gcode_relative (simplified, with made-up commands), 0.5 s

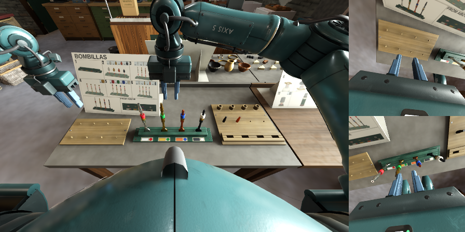R 412 13 238, 1 0 -100, 0 -100 0, 26. L 421 378 190, 0 0 -100, 1 -100 0, 30. Base. Head 0 50. Camera 106 0 493, 64 0 -77, 0 -100 0

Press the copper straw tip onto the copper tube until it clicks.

T1 G91 G1 X19.0 Y-105.6 Z-45.9
